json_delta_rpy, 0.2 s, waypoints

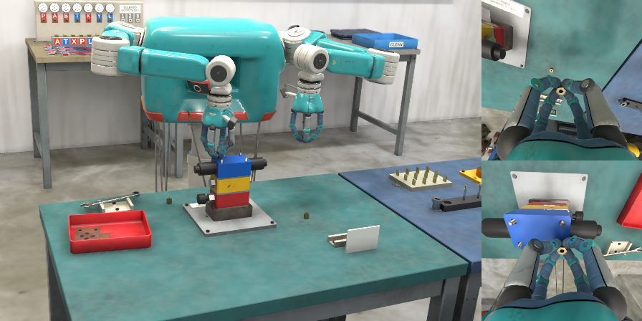R 472 -45 178, 0 -1 -100, -53 -85 1, 7, tips 0 -10 123, 11 0 123, 0 11 123, -11 0 123. L 440 199 206, -1 2 -100, -97 24 2, 8, tips 0 9 122, 12 0 123, 0 -12 122, -10 0 123. Base. Camera 1977 -307 707, -92 20 -34, 19 98 5

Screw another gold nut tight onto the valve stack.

{"right": {"position": {"x": 0.0, "y": -1.3, "z": 0.5}, "rotation": {"roll": 0.0, "pitch": 0.1, "yaw": -30.5}, "grip": 0.00, "thumb": {"thumb_x": 0.0, "thumb_y": 11.9, "thumb_z": -6.9}, "index": {"index_x": -18.2, "index_y": 0.0, "index_z": -11.2}, "middle": {"middle_x": 0.0, "middle_y": -19.3, "middle_z": -12.2}, "ring": {"ring_x": 18.6, "ring_y": 0.0, "ring_z": -11.3}}, "left": {"position": {"x": 0.0, "y": -0.2, "z": 0.1}, "grip": 0.00, "thumb": {"thumb_x": 0.0, "thumb_y": -8.3, "thumb_z": -4.4}, "index": {"index_x": -19.0, "index_y": -4.0, "index_z": -12.0}, "middle": {"middle_x": 0.0, "middle_y": 20.8, "middle_z": -13.8}, "ring": {"ring_x": 19.0, "ring_y": -4.0, "ring_z": -12.0}}}
